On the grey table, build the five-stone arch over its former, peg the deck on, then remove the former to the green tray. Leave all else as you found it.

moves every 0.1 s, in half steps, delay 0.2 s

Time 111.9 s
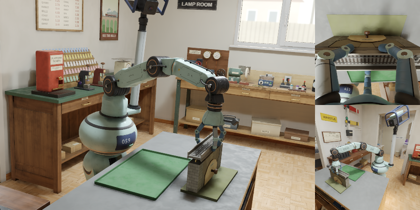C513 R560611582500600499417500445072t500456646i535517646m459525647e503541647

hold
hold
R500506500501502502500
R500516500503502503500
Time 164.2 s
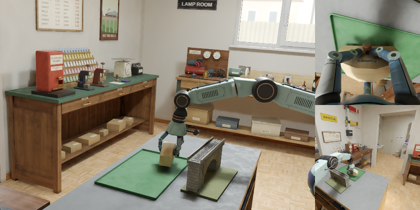C513 R524633614490599502435495424044t500477643i516504643m456526647e615554603

Rm523488495
R500498500502500499500t499502499
R500508500505498496500t499502499m524488495
R499518498506496495500
R499518498507496496500
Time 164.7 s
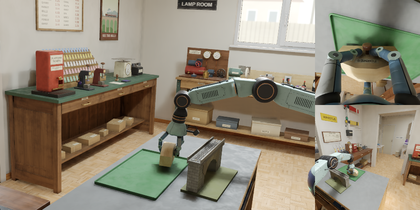C513 R524633614490600502435495424044t500477643i516504643m456526647e614554603

R500514500506496498500t499501500m523487495
R500512500503498497500t499501500
R500512500i492500497m518490497
R500508500i497501499m506497499
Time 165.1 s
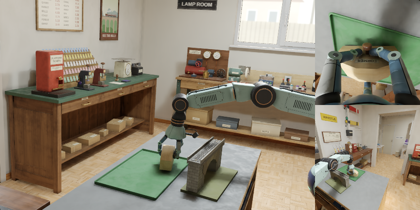C513 R524637614493600506437501423044t500478643i516504643m456526647e613559602

Rt500499500i501501500m499501500
Rt500497500i503503500m497502500
Rt500495500i504504500m496502500
Rt500475502i527519503m485508500
